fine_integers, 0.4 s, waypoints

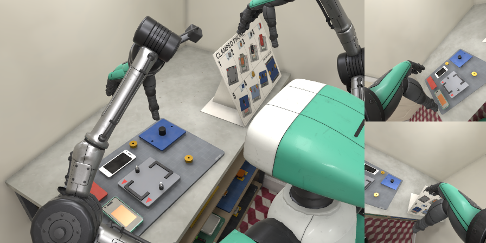R 454 -270 410, 0 0 -100, 100 0 0, 96, tips 15 -12 123, 21 106 124, 4 106 125, -13 107 122, -28 104 102. L 469 117 365, 0 0 -100, -100 0 0, 96, tips 15 12 123, 21 -106 124, 4 -106 125, -13 -107 122, -28 -104 102. Base. Camera -38 426 795, 59 -50 -64, -66 -75 -1
45406,-27031,40963,-22199,-22190,21,9600,1492,-1204,12306,2112,10564,12424,394,10633,12532,-1255,10668,12163,-2816,10435,10223,46880,11737,36459,22179,-22200,-8,9600,1504,1199,12308,2111,-10566,12424,396,-10619,12530,-1255,-10691,12154,-2814,-10436,10222,0,0,0

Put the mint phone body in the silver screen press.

45233,-27074,41059,-22220,-22212,6,9600,1492,-1200,12307,2112,10562,12425,393,10631,12533,-1256,10666,12164,-2816,10434,10224,46740,11736,36521,22211,-22196,-2,9600,1504,1200,12308,2111,-10566,12424,396,-10619,12530,-1255,-10691,12154,-2814,-10436,10223,1514,20,-125
